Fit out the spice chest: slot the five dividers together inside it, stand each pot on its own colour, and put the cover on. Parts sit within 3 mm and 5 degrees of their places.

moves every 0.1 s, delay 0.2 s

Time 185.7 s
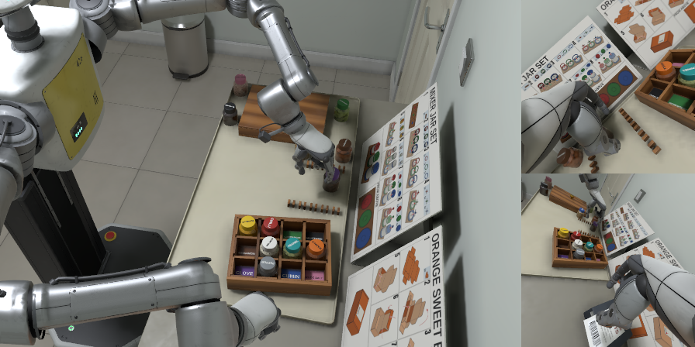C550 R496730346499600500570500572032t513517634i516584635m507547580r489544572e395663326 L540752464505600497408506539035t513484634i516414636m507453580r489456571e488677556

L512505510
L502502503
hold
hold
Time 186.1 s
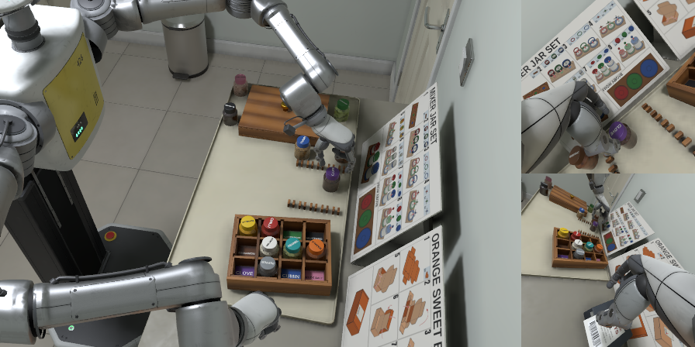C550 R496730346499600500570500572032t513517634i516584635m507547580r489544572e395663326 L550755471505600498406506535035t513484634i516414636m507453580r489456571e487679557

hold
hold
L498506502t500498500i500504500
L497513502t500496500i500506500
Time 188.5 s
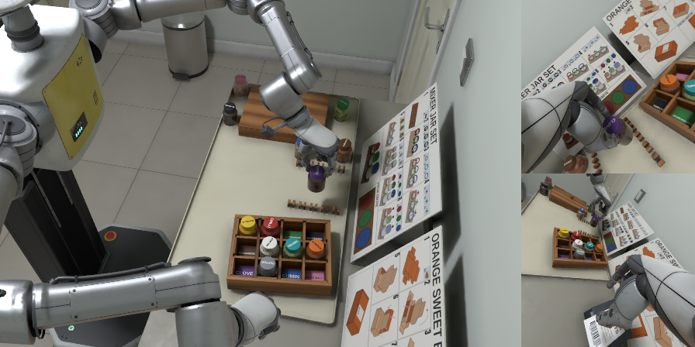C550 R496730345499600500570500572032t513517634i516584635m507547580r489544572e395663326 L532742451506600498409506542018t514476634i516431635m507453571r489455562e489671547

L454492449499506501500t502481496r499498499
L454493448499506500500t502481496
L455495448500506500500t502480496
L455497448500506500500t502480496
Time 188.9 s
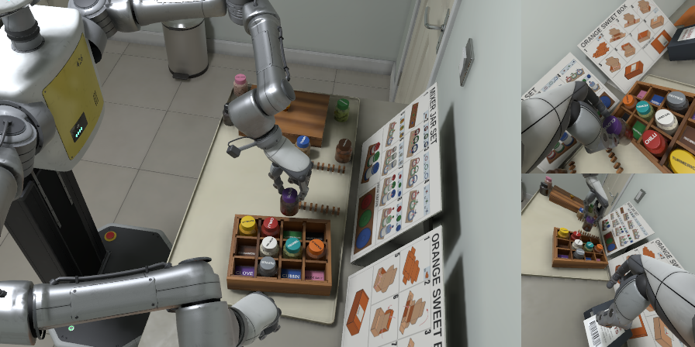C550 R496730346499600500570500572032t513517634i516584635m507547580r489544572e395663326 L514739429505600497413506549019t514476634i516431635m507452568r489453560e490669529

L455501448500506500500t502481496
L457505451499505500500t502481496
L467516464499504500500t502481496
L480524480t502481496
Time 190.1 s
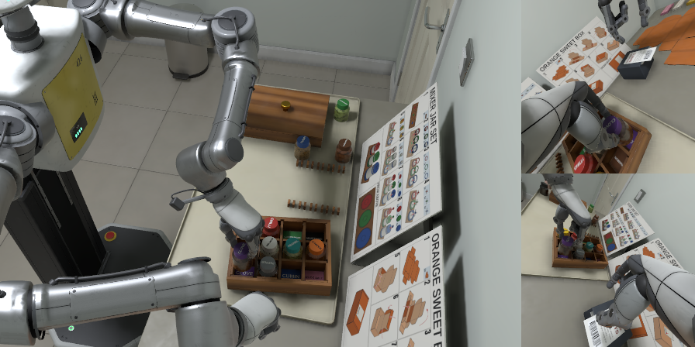C550 R496730346499600500570500572032t513517634i516584635m507547580r489544572e395663326 L491747401505600496419506558019t514476634i516431635m507452568r488453560e485674501

L502508500501500503500t502481496
L502513500t502480495
L500517501t502480495i503517495
L499519501500500500500t502480496
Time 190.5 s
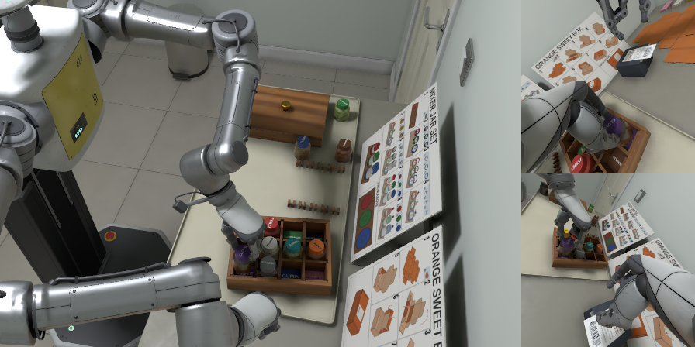C550 R496730346499600500570500572032t513517634i516584635m507547580r489544572e395663326 L492751400502600497419503558019t514476634i516431635m507452568r488453560e485677500

L499519502t502481496
L499514502t502481495
L499508501t502481495i502518494
L499503501t502481495
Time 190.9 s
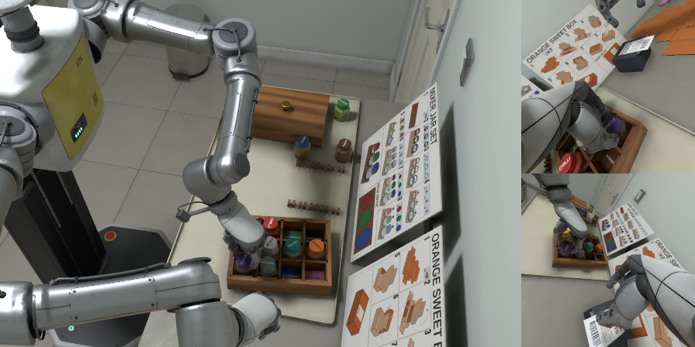C550 R496730346499600500570500572032t513517634i516584635m507547580r489544572e395663326 L492759401502600498419503558018t514476634i517430636m507452568r488453560e484681499

Lt502481495
Lt502481496
Lt502481496
Lt501486497i502514496
L499500501t501495499i501505499
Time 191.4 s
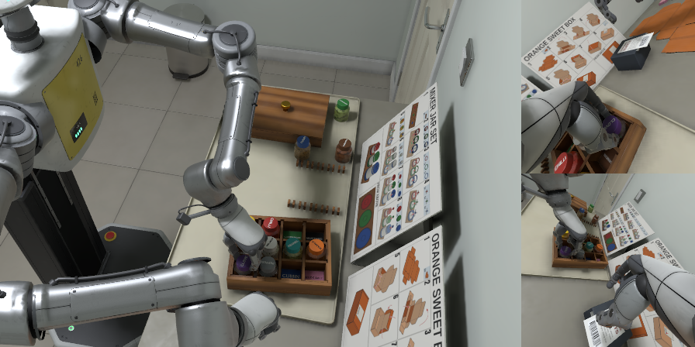C550 R496730346499600500570500572032t513517634i516584635m507547580r489544572e395663326 L492760400502600498419503558018t514476634i516430636m507452568r488453560e484682499

Lt500500499i500499500
Lt500501500
Li500499500
L499498502i500499500
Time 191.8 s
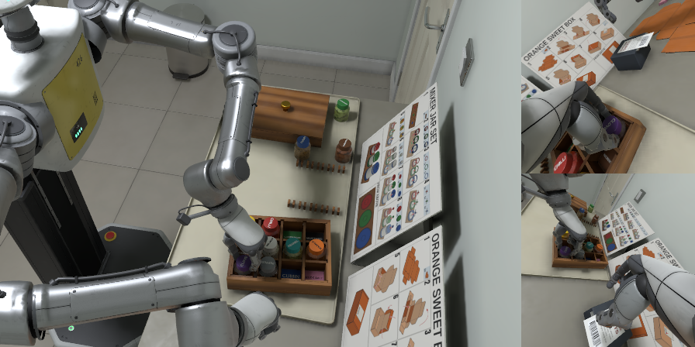C550 R496730346499600500570500572032t513517634i516584635m507547580r489544572e395663326 L492760400502600497419503558021t514477634i516429636m507452568r488453560e484682499

L499496502t500502500i500497500
L499487501t499506500i500492500m500501504r500501503
L500480503t499508500i500488500m500501506r501503507
L505480517t499507500i500489500m499500507r501503507
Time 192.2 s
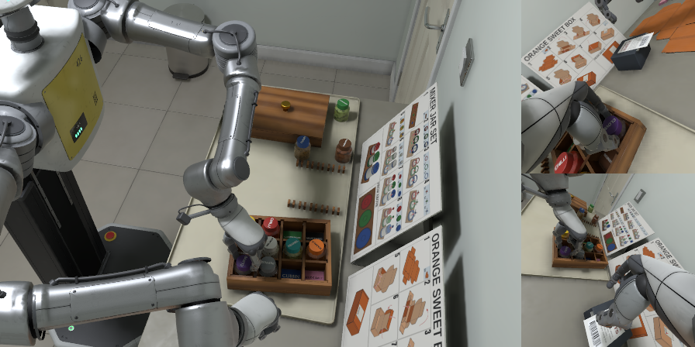C550 R496730346499600500570500572032t513517634i516584635m507547580r489544572e395663326 L492759401502600498419503558023t514479634i516427636m507452568r488453560e484681499

L512484534t499503500m499500507r500502507
L519489551t500500499m500500506e513494548
L524493562500500500500t500498500r500500503e512495559
L526496568m500500502e509497564
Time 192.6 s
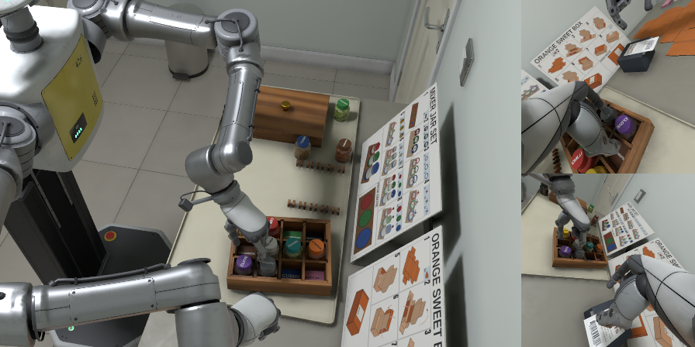C550 R496730345499600500570500572032t513517634i516584635m507547580r489544572e395663326 L495752409502600497419503558036t513486634i516415636m506453577r489457569e488676512

L525497568500500499500m500500501e504494566
L525499568e499494565
L525500567e495497562
L526499567e490496563
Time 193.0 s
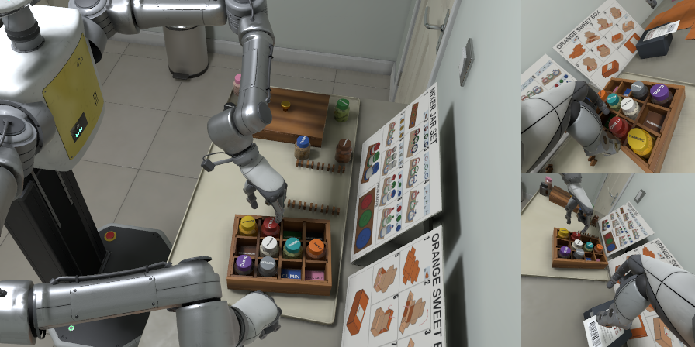C550 R496730346499600500570500572032t513517634i516584635m507547580r489544572e395663326 L506750437504600496419505558035t513484634i516414636m507453580r489456571e490673540

L526499567
L525502568500499500500
L525501567500500499500
L525503567500500499500
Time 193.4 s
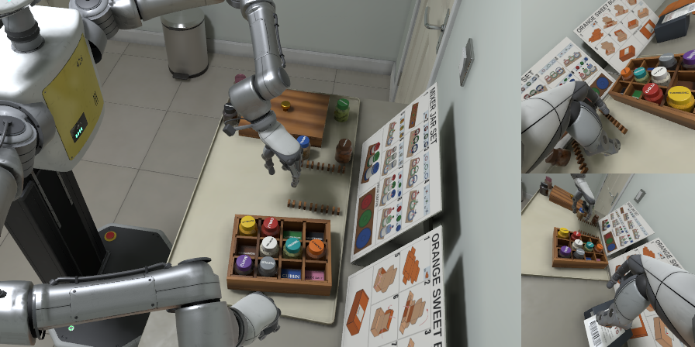C550 R496730346499600500570500572032t513517634i516584635m507547580r489544572e395663326 L517750464504600497419505558034t513484634i516414636m507453580r489456571e484671566

L525505565
L522508557e481498533
L518509546
L510507527
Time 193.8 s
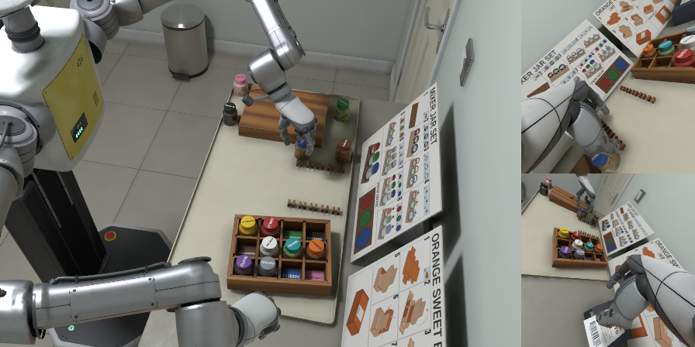C550 R496730346499600500570500572032t513517634i516584635m507547580r489544572e395663326 L528752492505600496419506558034t513484634i516414636m507453580r489456571e475670585

L502505510
L500501501500500499500
hold
hold
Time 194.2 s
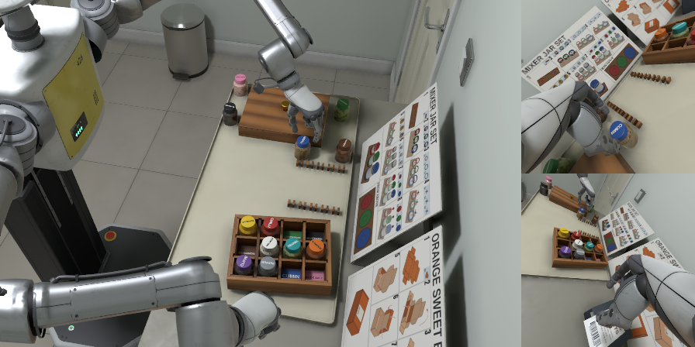C550 R496730346499600500570500572032t513517634i516584635m507547580r489544572e395663326 L531755501505600497419506558034t513484634i516414636m507453580r489456571e472671589

hold
hold
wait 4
L497507501t500498500i500504500
L496513501t500497500i500505500
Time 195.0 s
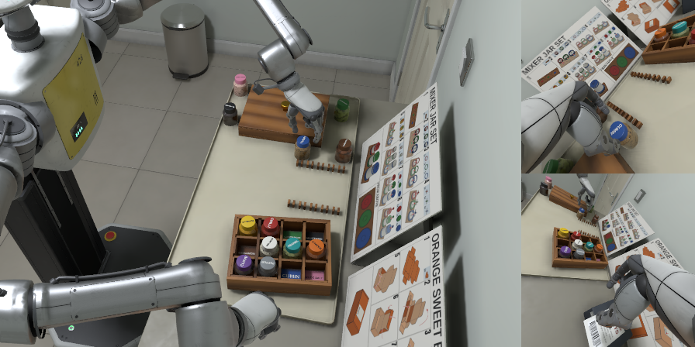C550 R496730346499600500570500572032t513517634i516584635m507547580r489544572e395663326 L532755501505600497419506558034t513484634i516414636m507453580r489456571e472671589

L497516502i500506500
L498513502t500497500i500506500
L498508501t501497500i500507500
Lt501496500i500507500
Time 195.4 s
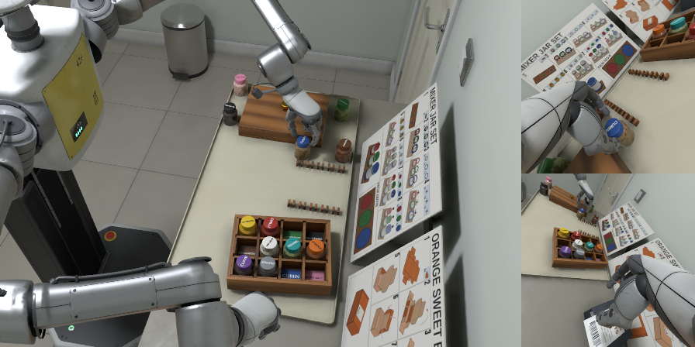C550 R496730346499600500570500572032t513517634i516584635m507547580r489544572e395663326 L531760501505600497419506558029t513482634i516420636m507453580r489456571e473674588

L499500500t501496500i500507500
Lt501496500i500507500
Lt501496500i501507499
Lt500497500i500505499
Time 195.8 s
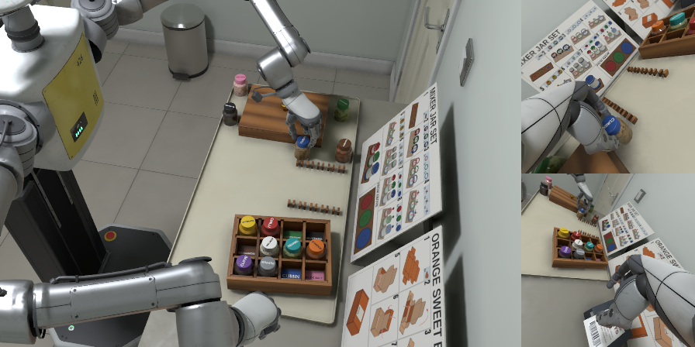C550 R496730346499600500570500572032t513517634i516584635m507547580r489544572e395663326 L531762501505600497419506558021t514478634i516428636m507453580r489456571e473674588

Lt500490498i501510497m500500498r500500499
Lt501483496i502515495m500500496r500500497
L499497501t502481495i503517494
L499492500t502481496i503518495m500500497r500500497
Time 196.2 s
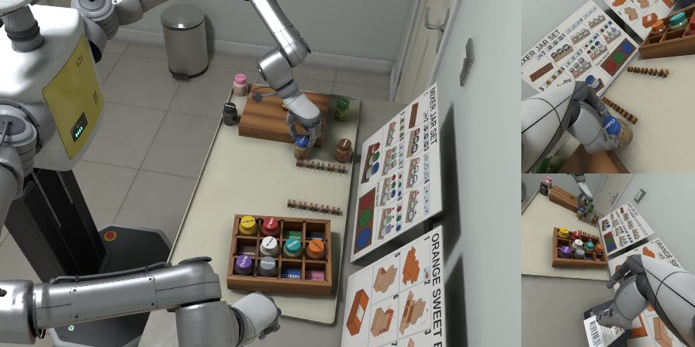C550 R496730346499600500570500572032t513517634i516584635m507547580r489544572e395663326 L531762501505600497419506558019t514477634i516430636m507453579r489456570e473674588

L498479496t502481496m500500497r500500497
L497468488t501481496m500500497r500500497
L495467468t501481496i502518494m500500497r500500497
L492475448t501481496m500500497r500499497
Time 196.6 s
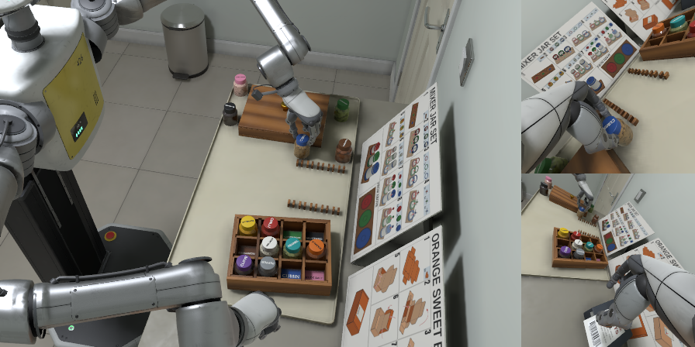C550 R496730346499600500570500572032t513517634i516584635m507547580r489544572e395663326 L531757500505600496419506558018t514476634i517431636m507452574r489456566e473671588

L491481436t502481496m500500497r500499497e526494451
L492483435t502481496m500500497r500499497
L491484435500500500500t502481496m500500497r500499498
L490485436t502481496m500499498
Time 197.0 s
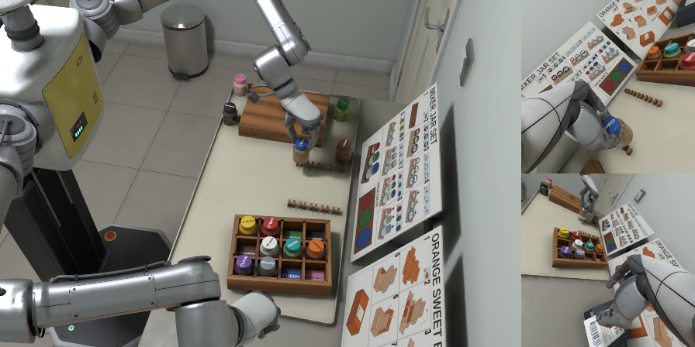C550 R496730346499600500570501572032t513517634i516584635m507547580r489544572e395663326 L528747478505600497419506558019t514477634i516431636m507452571r489455562e482667571

L490487436t502481496r500498499
L491488436t502481496
L491490435t502481496
L491491435t502481496
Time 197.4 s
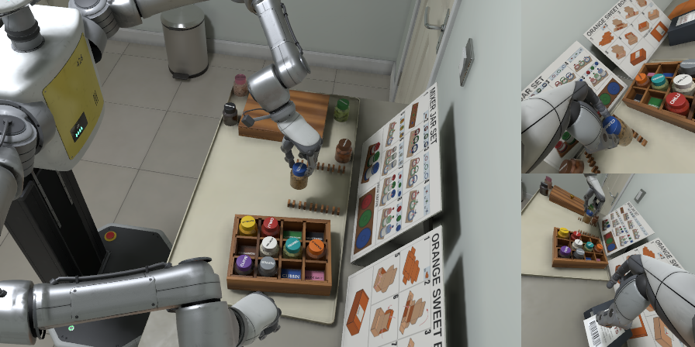C550 R496730346499600500570500572032t513517634i516584635m507547580r489544572e395663326 L525741451505600497419505558019t514477634i516431636m507451568r489454560e488667547

L491492436t501481496
L490495435t501481496
L490499436t501481496
L491505439t501481496
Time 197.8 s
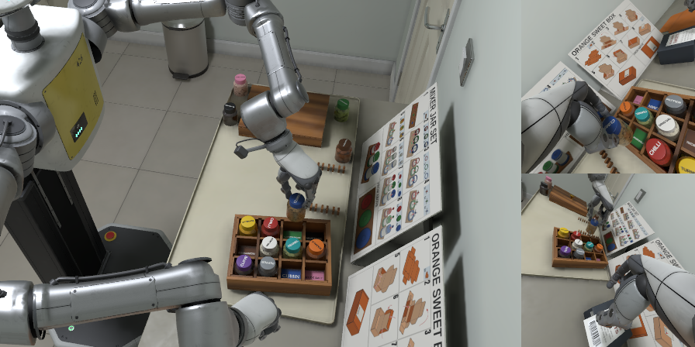C550 R496730346499600500570500572032t513517634i516584635m507547580r489544572e395663326 L522738423504600497419505558019t514477634i516431636m507451568r489453560e489668521

L494516455t501481496
L496525473t501481496
L499520491t501481496
L500509500t501481496
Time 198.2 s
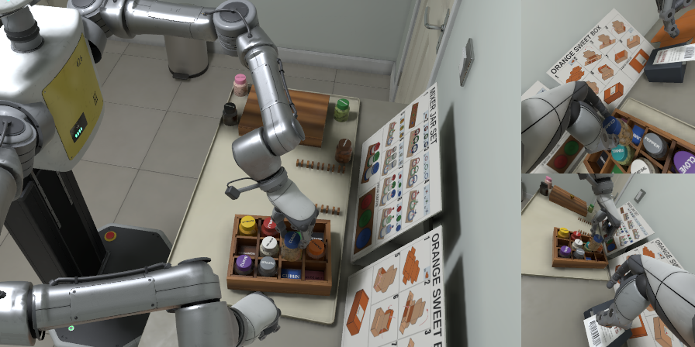C550 R496730345499600500570500572032t513517634i516584635m507547580r489544572e395663326 L519743400504600498419505558019t514477634i516431636m507451568r489453560e484674500

Lt501481496
L499500502t501481496
Lt501481496
Lt501481496
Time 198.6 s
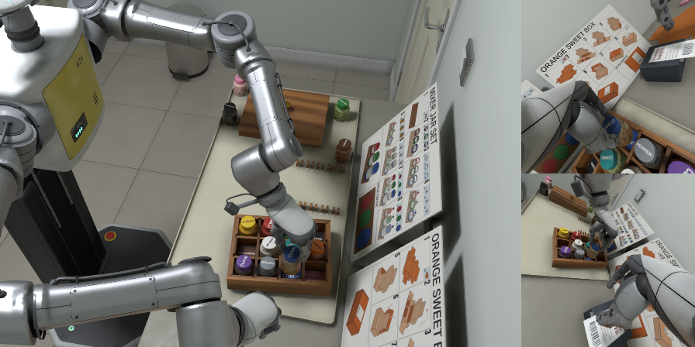C550 R496730346499600500570500572032t513517634i516584635m507547580r489544572e395663326 L519747399505600497419506558019t514477634i516431636m507451568r489453560e484676500

Lt501481496
Lt501481496
L499498502t501481496
L499498503t501481496
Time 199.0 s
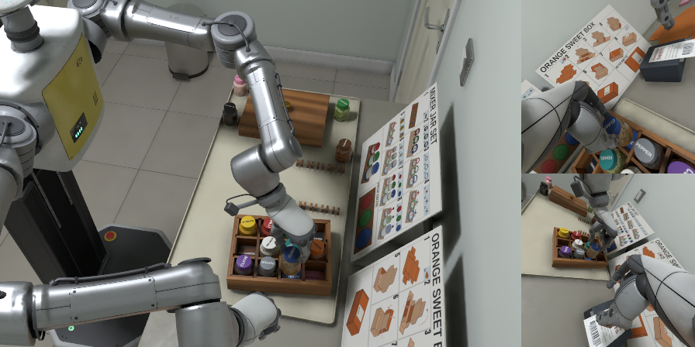C550 R496730346499600500570500572032t513517634i516584635m507547580r489544572e395663326 L519747398505600497419506558019t514477634i516431636m507451568r489453560e484676500

Lt501481496
L499498502t501481496
Lt501481496
Lt501481496
L500501501500500501500t501481496
L501505499501500502500t501481496
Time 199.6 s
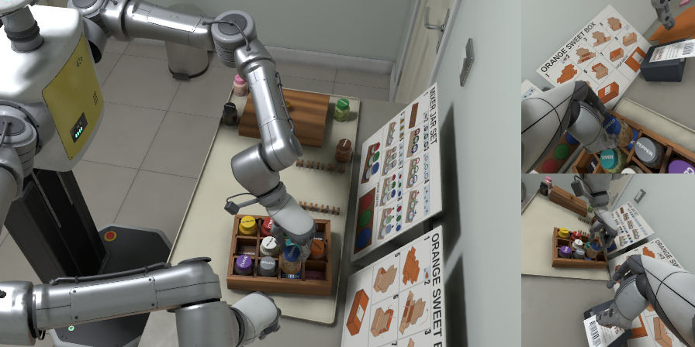C550 R496730346499600500570500572032t513517634i516584635m507547580r489544572e395663326 L519747399505600497419506558019t514477634i516431636m507451568r489453560e484675500

L501510499t501481496
L500515500t501481496
L499519501t501481496
L499520502t501481496
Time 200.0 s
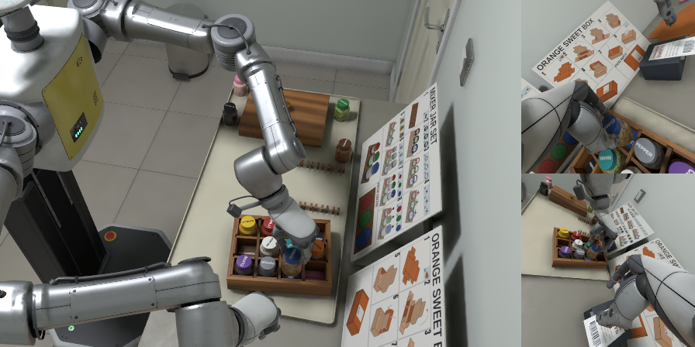C550 R496730346499600500570500572032t513517634i516584635m507547580r489544572e395663326 L519750398503600498419504558019t514477634i516431636m507451568r489453560e484679498

L499516502t501481496
L499511501t501481496
L499505501t501481496
Lt501481496
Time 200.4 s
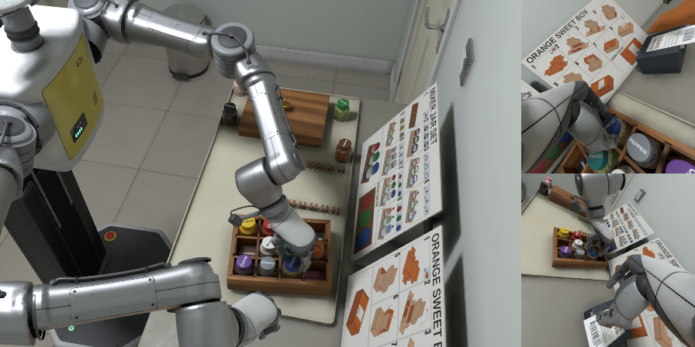C550 R496730346499600500570500572032t513517634i516584635m507547580r489544572e395663326 L520758398503600498419504558019t514477634i516431636m507451568r489453560e483683497

L498499502t501481496
Lt501481496
Lt501481496
L499499501t500490498i501509498
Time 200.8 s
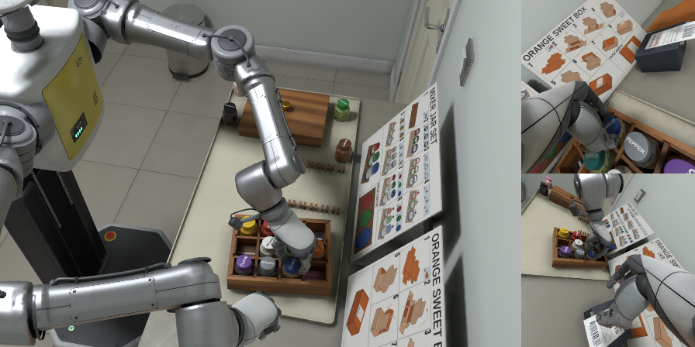C550 R496730346499600500570500572032t513517634i516584635m507547580r489544572e395663326 L519760398503600498419504558019t514477634i516431636m507451568r489453560e483683497

L499500501t500501500i500501500
Li500499500
hold
Lt500500499i500499500
L499497501t500501500i500499500
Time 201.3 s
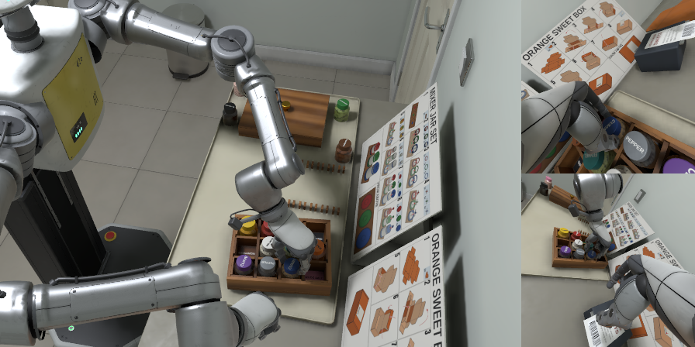C550 R496730346499600500570500572032t513517634i516584635m507547580r489544572e395663326 L519760398503600498419504558022t514479634i516430636m507451568r489453560e483684497

L499491501t499504500i500495500m500500501
L499482502t499507500i500489499m500499504r500502505
L502479509500499500500t499508500i500487500m500502508
L507482521t499505500i500490500m499502508r500501506
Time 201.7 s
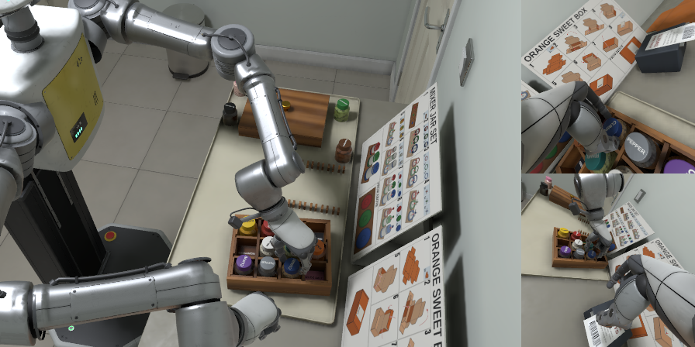C550 R496730346499600500570500572032t513517634i516584635m507547580r489544572e395663326 L520756398503600498419504558028t513482634i516424636m507451569r489454561e484681498

L514488536500498500500t500501500m499501507r500501506
L519493550500496500500t500498500r500501505
L523496557500495500500m500500503r500501504
L523497559500496500500t500498500r500501502
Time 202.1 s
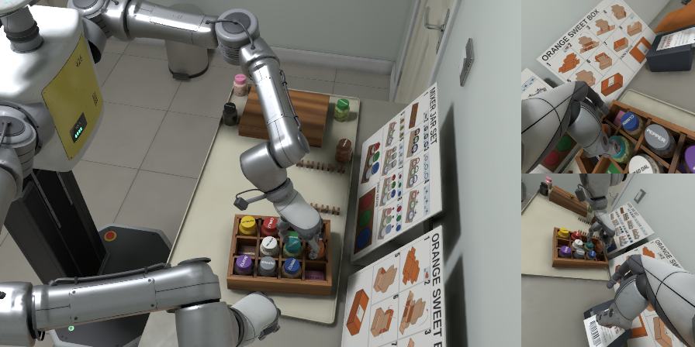C550 R496730346499600500570500572032t513517634i516584635m507547580r489544572e395663326 L525751411504600498417505555036t513486634i516414636m506453579r489456569e488677510

L523498559500496500500
L523498559500496500500t500499500
L523499560500495500500
L523499560500495500500
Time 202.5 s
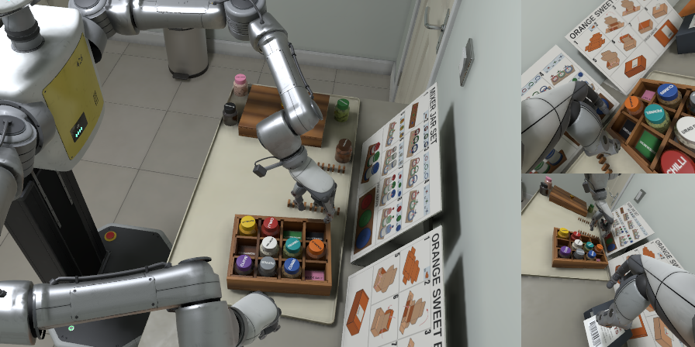C550 R496730346499600500570500572032t513517634i516584635m507547580r489544572e395663326 L535751435505600497414505550035t513485634i516414636m507453580r489457571e490674531

L524500559500496500500
L524500559500496500500
L523501559500495500500
L523501559500495500500
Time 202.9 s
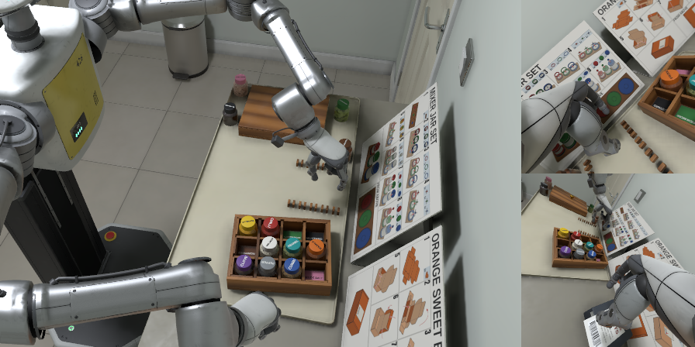C550 R496730346499600500570500572032t513517634i516584635m507547580r489544572e395663326 L545751460505600497411506544034t513484634i516414636m507453580r489457571e489674550

L523502558500496500500
L523503559500496500500
L521505554500496500500
L518507545500496500500
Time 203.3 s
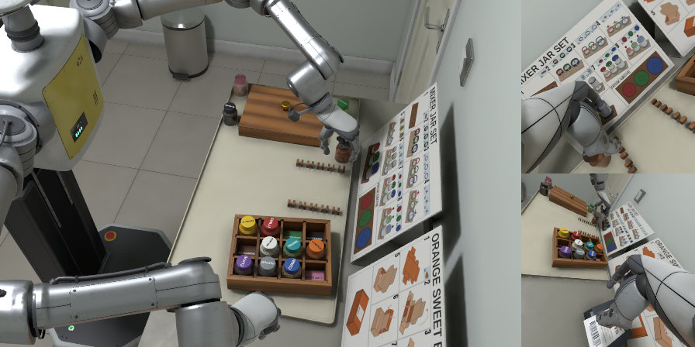C550 R496730346499600500570500572032t513517634i516584635m507547580r489544572e395663326 L555752484505600498408506539034t513484634i516414636m507453580r489457571e485675566

L512506531
L505504516500499499500
L501502505
hold
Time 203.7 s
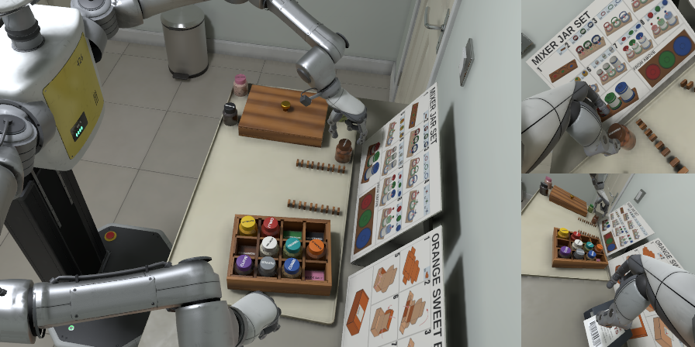C550 R496730346499600500570500572032t513517634i516584635m507547580r489544572e395663326 L561755498505600498407506535034t513484634i516414636m507453580r489457571e482677572

hold
hold
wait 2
L498499500
hold
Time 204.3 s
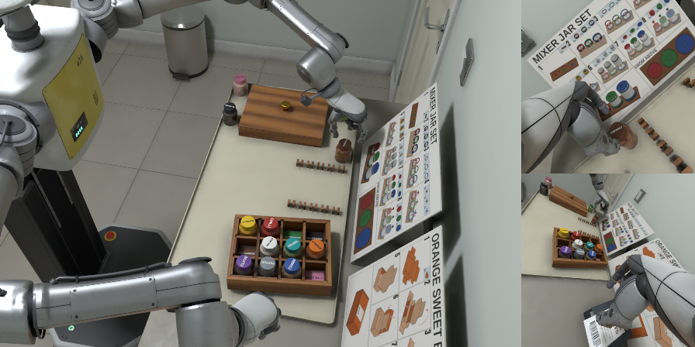C550 R496730346499600500570500572032t513517634i516584635m507547580r489544572e395663326 L561755498506600498407506535034t513484634i516414636m507453580r489457571e482677572

L498500500
hold
hold
hold
